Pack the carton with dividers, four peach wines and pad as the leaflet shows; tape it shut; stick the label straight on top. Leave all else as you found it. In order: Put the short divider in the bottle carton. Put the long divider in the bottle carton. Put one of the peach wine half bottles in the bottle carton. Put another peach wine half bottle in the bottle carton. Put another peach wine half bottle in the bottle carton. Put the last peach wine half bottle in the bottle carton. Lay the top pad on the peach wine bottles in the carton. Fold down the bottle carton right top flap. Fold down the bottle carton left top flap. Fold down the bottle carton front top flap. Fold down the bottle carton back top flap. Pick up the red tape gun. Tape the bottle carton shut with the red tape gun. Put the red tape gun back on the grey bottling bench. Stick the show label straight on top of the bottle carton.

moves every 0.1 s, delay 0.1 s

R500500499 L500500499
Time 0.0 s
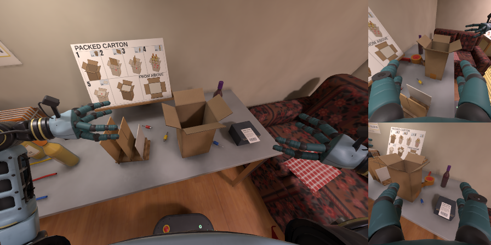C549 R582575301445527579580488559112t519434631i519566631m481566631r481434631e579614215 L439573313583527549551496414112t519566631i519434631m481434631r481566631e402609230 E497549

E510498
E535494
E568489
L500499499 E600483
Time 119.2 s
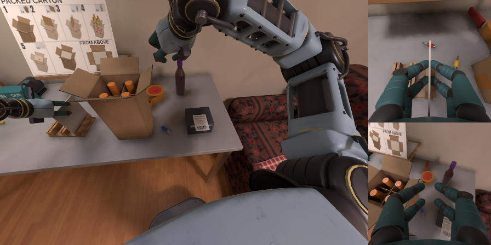C551 R488537341467564569590500543018t518483631i519517631m481517631r481483631e574534316 L375592338501571571600500499000t519506630i519494631m481493631r481506631e377557222 E477552

L501498499t500476485
L501491499
L501482499
L501471499
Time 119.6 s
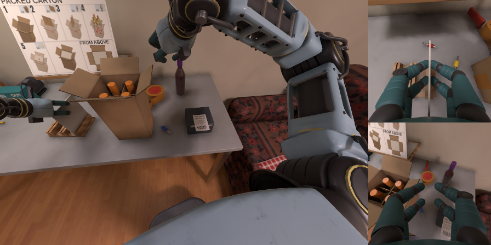C551 R488537341467564570590500543018t518483631i519517631m481517631r481483631e574534316 L375590338501571571600500499000t519506630i519494630m481493631r481506631e377556222 E477552

L501462499
L501453499
L501446500
L504439499500499498500e503479510
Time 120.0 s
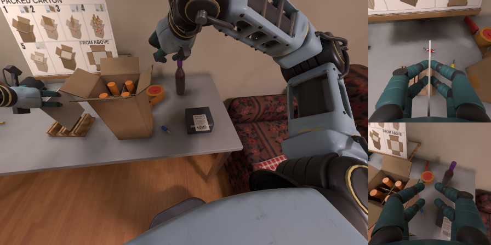C551 R488537341467564570590500543018t518483631i519517631m481517631r481483631e574534316 L375575338501571571600500499000t519506630i519494630m481493631r481506631e377552224 E477552

L506436498500499497500e504477512
Re499499500 L511434496501498495500e504476511
L515435495501498493500
L518435494501497491500
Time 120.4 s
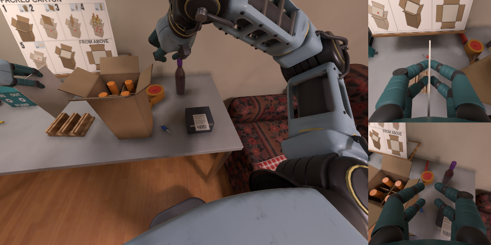C552 R488537341467564570590500543018t518483631i519517631m481517631r481483631e574534316 L378553337504570571600494500000t519506630i519494630m481493631r481506631e378544227 E477552

L520437494501497489500
L522437493502497488500
L524439493502497488500
L531443494502496486500
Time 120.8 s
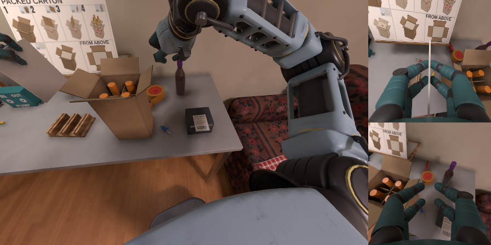C552 R488538341467564570590500543018t518483631i519517631m481517631r481483631e575534316 L385532335511568572598481504000t519506630i519494630m481493631r481506631e381537231 E477552

L539450495501496484500
L550466497501497481500
L558482499502498480500
L562501501502499479500
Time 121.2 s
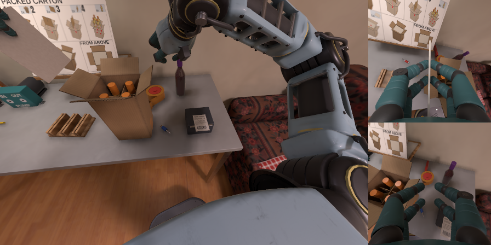C551 R488537341467564570590500543018t518483631i519517631m481517631r481483631e574534316 L401518334521564574592461508000t519506630i519494630m481493631r481506631e383532235 E477552

L561515503501500480500
L559525504501500481500e496516499
L557532504501501483500
L551534504501501485500
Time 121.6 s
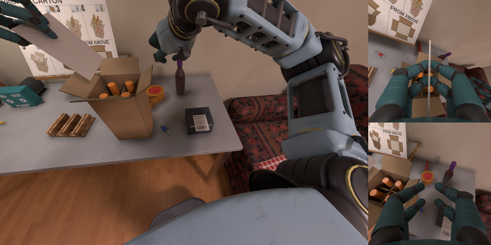C552 R488537341467564569590500543018t518483631i519517631m481517631r481483631e574534316 L421525336534557575581441508000t519506630i519494630m481493631r481506631e382537235 E477552

L545532503501501487500
L533525502500501490500
L523518501500501493500
L513511501
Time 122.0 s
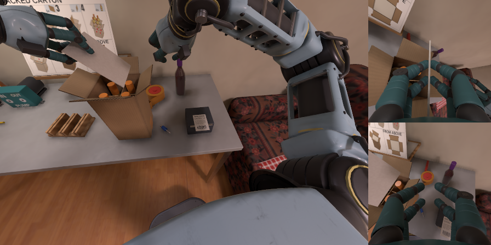C552 R488537341467564569590500543018t518483631i519517631m481517631r481483631e574534316 L434534337542551575572431507000t519506630i519494630m481493631r481506631e381542235 E477552

L507506500t500477486
hold
hold
hold
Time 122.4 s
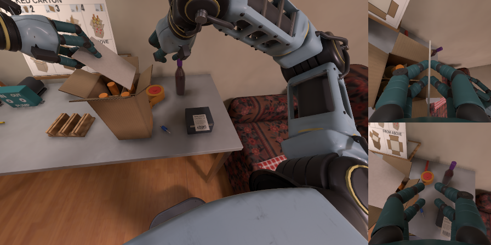C552 R488537341467564569590500543018t518483631i519517631m481517631r481483631e574534316 L436535337542551575571430507000t519506630i519494630m481493631r481506631e381543235 E477552

hold
hold
L500500499
hold
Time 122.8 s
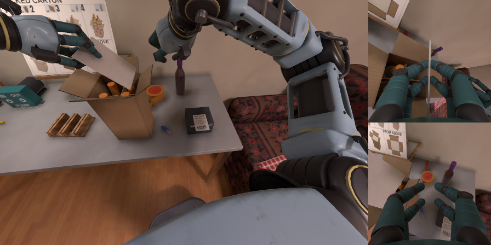C552 R488537341467564569590500543018t518483631i519517631m481517631r481483631e574534316 L436535337543551575571430507000t519506630i519494630m481493631r481506631e381543235 E477552

hold
L499507499500500499500
L499516498500500498500
L498523498499500497500
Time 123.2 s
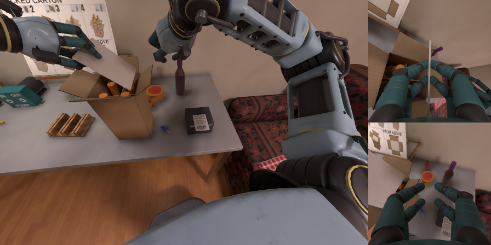C552 R488537341467564569590500543018t518483631i519517631m481517631r481483631e574534316 L436538337543551575571430507000t519506630i519494630m481493631r481506631e381544235 E477552

L497526498499500495500
L495523498500500493500
L493520498500500490500
L492518498501500488500
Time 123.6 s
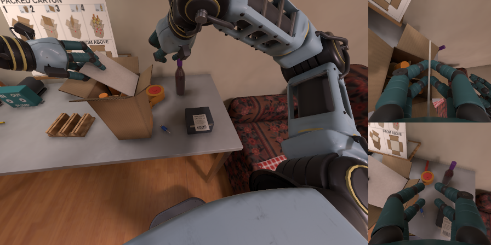C552 R488537341467564569590500543018t518483631i519517631m481517631r481483631e574534316 L434546337547547575565424507000t519506630i519494630m481493631r481506631e379549231 E477552

L491517498501500487500
L492516498501500487500
L493513498501500489500
L495508499501500493500
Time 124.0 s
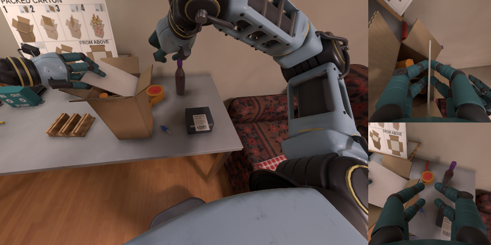C551 R488537341467564569590500543018t518483631i519517631m481517631r481483631e574534316 L431551336553539575553415506000t519506630i519494630m481493631r481506631e378555227 E477552

hold
L500500499500500499500
L501499499
hold
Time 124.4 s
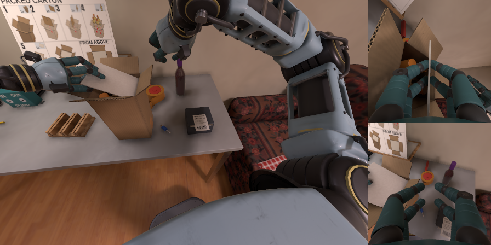C551 R488537341467564569590500543018t518483631i519517631m481517631r481483631e574534316 L431552336555537575550414506000t519506630i519494630m481493631r481506631e378556226 E477552

Lt500483490i500529480m500530479r500471479
Lt500494498i500511495m500511495r500489495
Lt500501500i500499500m500499500r500501500
Lt500503500i500497500m500497500r500503500
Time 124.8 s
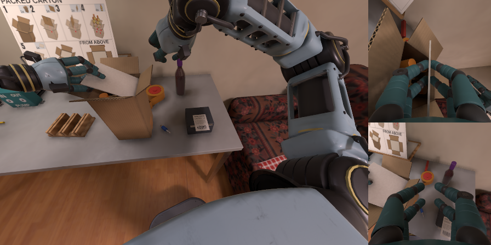C551 R488537341467564569590500543018t518483631i519517631m481517631r481483631e574534316 L431552336555537575550414506000t519507630i519492631m481492631r481507631e378556226 E477552

Lt500505500i500495500m500495500r500505500
Lt500507500i500494499m500494499r500507499
Li500495500m500495500r500506500
Lt500502501m500497500
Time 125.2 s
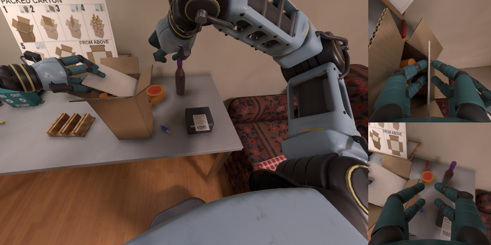C551 R488537341467564569590500543018t518483631i519517631m481517631r481483631e574534316 L431552336555537575550414506011t519514630i519487631m481486631r481513631e378556226 E477552

Lm500499500r500501500
hold
R499500499t500494500i500506500m500505500r500494500
R492500499t500489500i500511500m500511500r500489500
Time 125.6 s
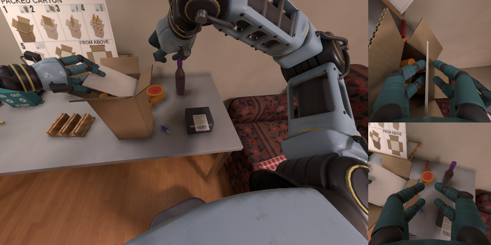C551 R488537341467564569590500543020t518482631i519518631m481518631r481482631e574534316 L431552336555537575550414506012t519514631i519486631m481485631r481514631e378556226 E477552

R482501498 L500499499t500501500
R467501498 L494495498
R454503497 L488491498
R443503497t500499500 L481486497
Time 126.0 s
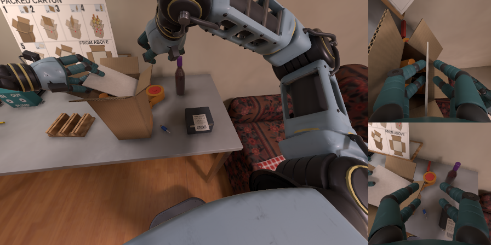C552 R478538341467564569591500542039t518472631i519528631m481528631r481473631e565532318 L429551336554537575550414506013t519515631i519486631m481485631r481514631e377555225 E477552

R436504496500500500500 L477484497t500506500i500494500m500494500r500506500
R434507496 L473481496t500518500i500482500m500482500r500518500
R436512495 L470479496t500505500i500494500m500495500r500506500
R445518495 L469478496499502505500t500511500i500487500m500487500r500513500
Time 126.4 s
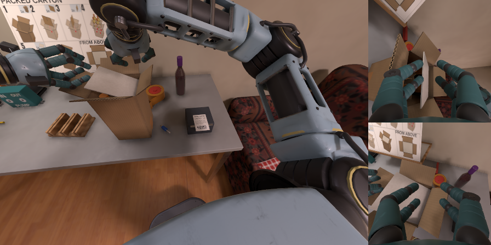C551 R456540341468565569591500542040t518472631i519528631m481528631r481472631e544529318 L420545335555537575550414506035t519526632i519475631m481475631r481525631e377554224 E477552

R455523495 L469478496498504510500t500518499i500480500m500478499r500520500
R468526496 L473481497497507516500t500524500i500475500m500474500r500525500
R478528497 L477484497496508519500m500481500
R485527497 L480487497496508520500
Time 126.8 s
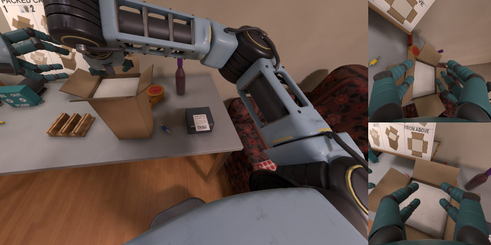C551 R443549340468565569591500542040t518472631i519528631m481528631r481472631e533532317 L409539334553548570563423505077t519547632i519454631m481453632r481546631e379550229 E477552

R489526498 L481489497496508521500
R491523498 L481494496498508521500
R494521499 L482498496500507521500
R500514499 L482504496502507521500
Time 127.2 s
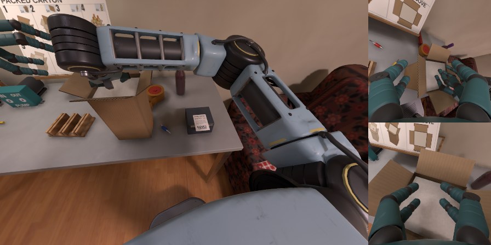C552 R439557339468564569591500542040t518472631i519528631m481528631r481472631e530535317 L402537333546562564580440499083t519549632i519450631m481450631r481550631e381544233 E477552

R505506499 L482508496504507521500
R508492500500500500500 L483512495506507521500
R510479500 L484515495508506521500
R514463500 L485519494509506520500e493507482
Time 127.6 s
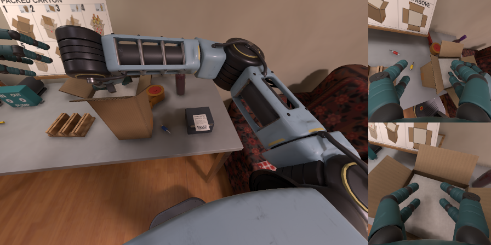C552 R441557339468564569591500542040t518472631i519528631m481528631r481472631e532535317 L395541332535568565592462489083t519549632i519450631m481450631r481550631e380544231 E477552

R522455500 L485521494509506519500e493509480
R538460500 L486522494510506519500e493510479
R553471500 L486523495510506518500e494511479
R565485501 L491528496509506516500e494512478
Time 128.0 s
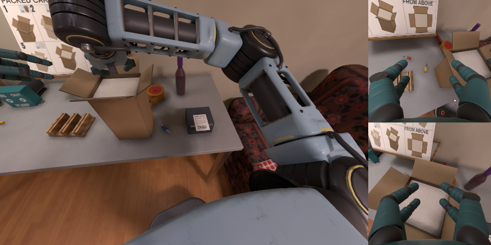C551 R451543339467564569590500543040t518472631i519528631m481528631r481472631e541530318 L389548330525566571597486479083t519549632i519450631m481450631r481550631e378547224 E477552

R569494501 L495532496508505513500
R570498500 L501530497505503509500
R569502499 L504524498
R565511499 L504514499
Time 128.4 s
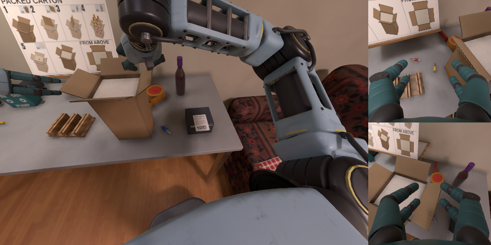C551 R474542339467564570590500543040t518472631i519528631m481528631r481472631e562533319 L388559330520564574597500474083t519549632i519450631m481450631r481550631e376551217 E477552

R558523500
R538538499
R518545499
R503541498
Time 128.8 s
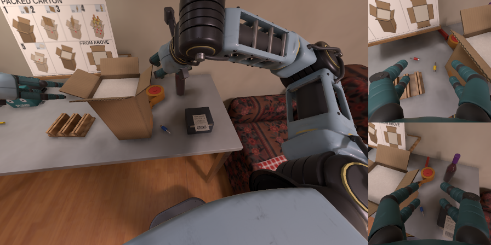C551 R489552339467564570590500543040t518472631i519528631m481528631r481472631e578540316 L388561330520564574597500474083t519549632i519450631m481450631r481550631e375552217 E477552

R498530499
R499517499
R500509499 L502499499
hold
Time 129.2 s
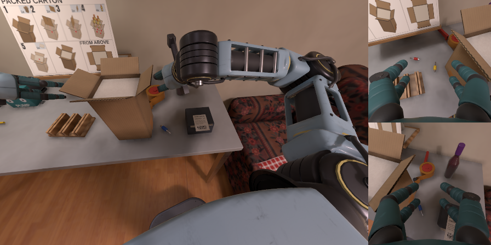C551 R489561339468564570591500542040t518472631i519528631m481528631r481472631e579544316 L388561330520564574597500474083t519549632i519450631m481450631r481550631e376552217 E477552

hold
R501500499
hold
hold
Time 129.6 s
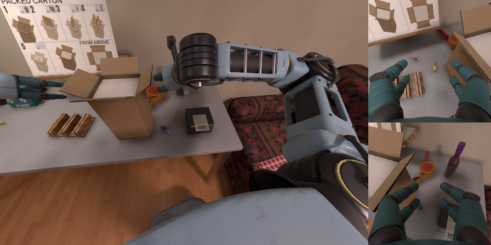C551 R488561339468564569591500542040t518472631i519528631m481528631r481472631e579544317 L388561330520564574597500474083t519549632i519450631m481450631r481550631e376552217 E477552

R494495498
R486491497 L502498499
R474484496 L507496500
R466480496 L515492502
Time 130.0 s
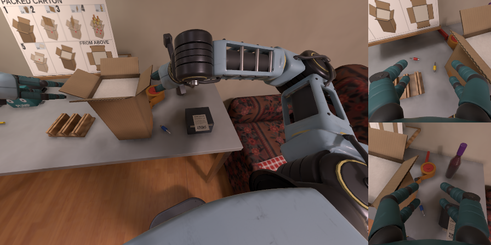C551 R484559339468565569591500542040t518472631i519528631m481528631r481472631e573542318 L389560330520564574597500474083t519549632i519450631m481450631r481550631e376551217 E477552

R460477496 L526486503
R456480496 L534481504
R452487496t500494501 L540479505
R451495496t500493501 L542479505t500502499
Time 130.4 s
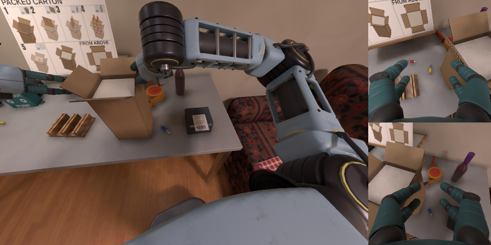C551 R470551338468565569591500542038t519474631i519528631m481528631r481472631e557537321 L399555331519564574597500475082t519548632i519450631m481450631r481550631e376550221 E477552

R457504496 L547484504
R466511495t500499500r500499500 L549490503t500503499
R477516496t500501500r500494501 L544501501
R484516497t500506500i500494500m500494500r500500502 L536511501
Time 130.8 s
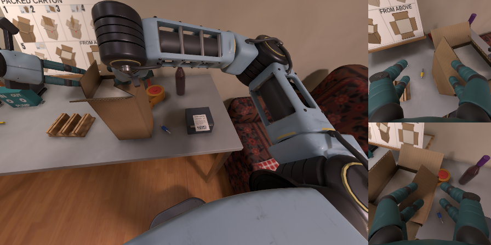C551 R457554336468565569591499542042t519470631i519528631m481528631r481482629e545536320 L414551332519564574597501475084t519550631i519450631m481450631r481544632e378548227 E477552

R492505500t500512500m500490500r500500502 L526517502t500500501r500507499
R498489502t500510500m500495500 L519516502t500499500r500511499
R504470506t500505500i500494500m500495500 L513505500t500499500r500513499
R506457511500498501500t500502499i500496499m500496499r500500501 L508490498r500512499
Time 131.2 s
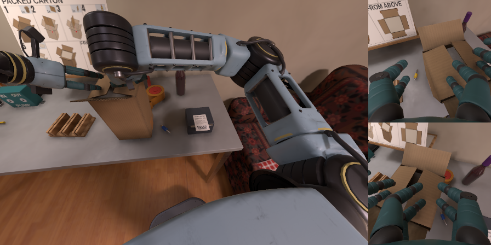C551 R455552337468565569591500542025t519481631i519522631m481521631r481484630e544535320 L422556333520564574597500474084t519550631i519450631m481450631r481547631e379549229 E477552

R503455525500494500500t500506498i500489497m500488497r500508498 L505472496r500510499
R499462540500488500500t500511496i500483494m500483494r500515494 L507460495e504481508
R493477555501483501500r500514495 L522460494
R489489563501479501500t500496502i500505502m500506502r500492503 L538468495r500501500
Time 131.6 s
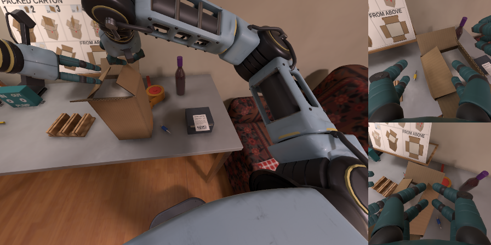C551 R454538349461565565585500552001t519490628i519507627m481507627r481494627e546532319 L425544332520564574597500474084t519550631i519450631m481450631r481556630e380544232 E477552

R487498567501477501500t500492503 L547485495r500496501
R487500568501477502500 L545500496r500494501
R486502567501477502500 L533515496500501500500
R485504566501478502500r500498500 L520525497
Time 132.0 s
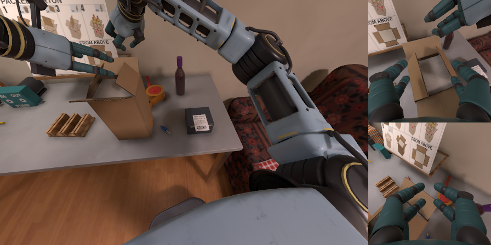C552 R449538371445566551568500573018t519483631i519517631m481517631r481483631e543536320 L439542330519564574597500474084t519550631i519450631m481450631r481552631e383541238 E477552

R486517558502480502500 L509531498
R489533547502484502500 L504532499
R494549529502490501500 L502530499
R498554513 L502524499
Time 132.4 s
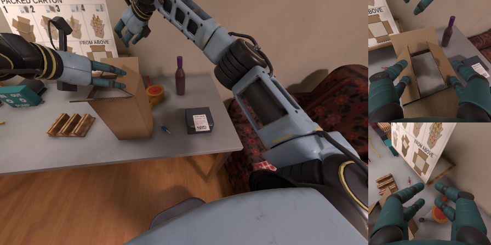C552 R444547389434565539551501586019t519482631i519518631m481518631r481482631e533539318 L442553330520564574597500474084t519550631i519450631m481449631r481551631e382545237 E477552

R502538493 L502516499r500499500
R504516479 Lm500501500
R504496468
R504487465
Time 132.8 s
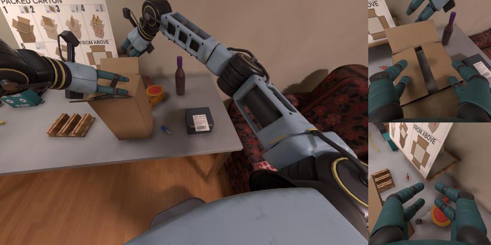C551 R445555385434564539551500586019t519482631i519518631m481518631r481483631e540545321 L442556330520564574596500474084t519550631i519450631m481449631r481549631e381547236 E477552

R502488466
R502490472 Lm500502500r500501500
R501495483r500499500
Rr500499500
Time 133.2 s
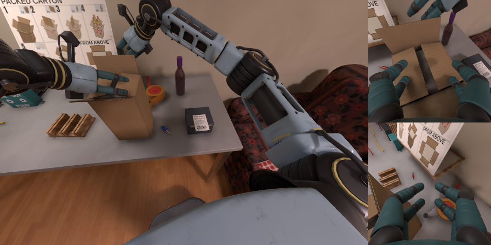C551 R445552375434564539550500586019t519482631i519518631m481518631r481483631e545545322 L442556330520564574596500473084t519550631i519450631m481449631r481549631e381547236 E477552

Lr500502500
Rr500499500 Lm500502500
hold
R501499499
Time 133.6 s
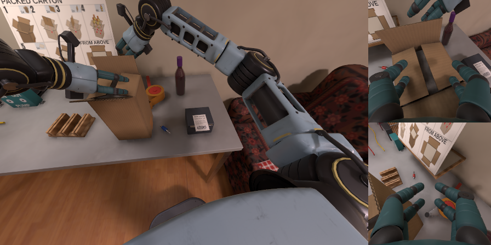C551 R445552374434564539550500586019t519482631i519518631m481518631r481482631e545545322 L442556330520564574596500473084t519550631i519450631m481450631r481550631e382547236 E477552

hold
R501497496
R501493491 Lm500502501
R502489483
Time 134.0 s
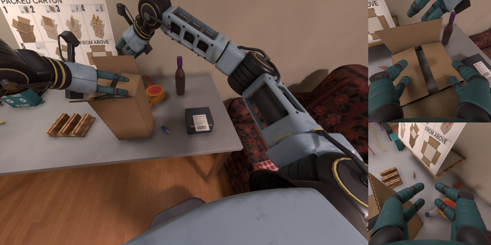C552 R445551373434564539550500586019t519482631i519518631m481518631r481482631e546545321 L442556330520564574596500473084t519550631i519450631m481450631r481550631e382547236 E477552

R503486476r500499500
R504488470r500499501 Lr500502500
R504493466
R504501465 L501500497
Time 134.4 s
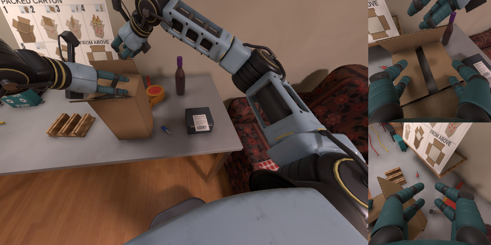C551 R446547365434564539551500586019t519482631i519518631m481518631r481484631e549543322 L442556330520564574596500474084t519550631i519450631m481450631r481550631e382547236 E477552

R503508463 L500493494
R503516464r500493501 L499481487
R502525468r500491501 L498466480r500499500
R500500499500500500500r500491501 L500500499m500499500
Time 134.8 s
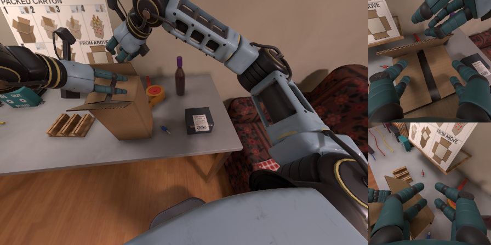C551 R447545354433564537551504586019t519482631i519518631m481518631r481485631e552543322 L441551326520564574597500474084t519550631i519450631m481451631r481551631e381545235 E477552

R499501507501500500500r500492501
hold
Rr500498500
hold
